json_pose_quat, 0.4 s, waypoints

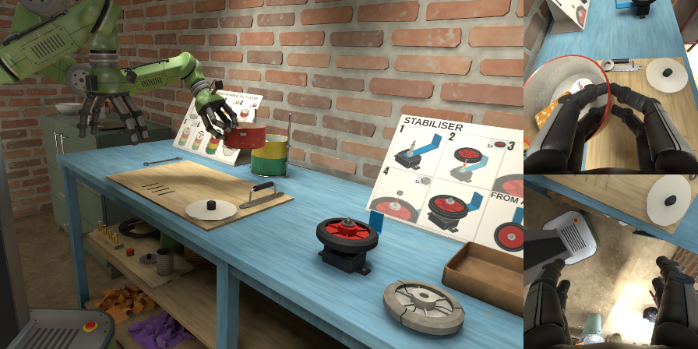R 368 -122 219, 2 4 -100, 93 -38 1, 126, tips 18 -74 147, 18 74 147, -18 74 147, -18 -74 147. L 616 147 181, 56 -39 -73, -68 -72 -13, 0, tips 19 3 145, 18 -8 146, -18 -6 146, -18 7 146. Base. Camera 687 -965 396, 3 95 -29, 100 -2 4
{"right": {"position": [0.368, -0.122, 0.219], "rotation": [0.011, -0.830, -0.557, -0.021], "gripper": 0.126, "thumb": [0.018, -0.074, 0.147], "index": [0.018, 0.074, 0.147], "middle": [-0.018, 0.074, 0.147], "ring": [-0.018, -0.074, 0.147]}, "left": {"position": [0.616, 0.147, 0.181], "rotation": [0.076, 0.854, -0.368, 0.360], "gripper": 0.000, "thumb": [0.019, 0.003, 0.145], "index": [0.018, -0.008, 0.146], "middle": [-0.018, -0.006, 0.146], "ring": [-0.018, 0.007, 0.146]}, "base": [0.000, 0.000, 0.000]}

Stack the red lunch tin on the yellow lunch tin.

{"left": {"position": [0.645, 0.169, 0.197], "rotation": [-0.013, 0.915, -0.169, 0.367], "thumb": [0.019, -0.025, 0.124], "index": [0.018, 0.036, 0.110], "middle": [-0.018, 0.037, 0.110], "ring": [-0.018, -0.035, 0.111]}}
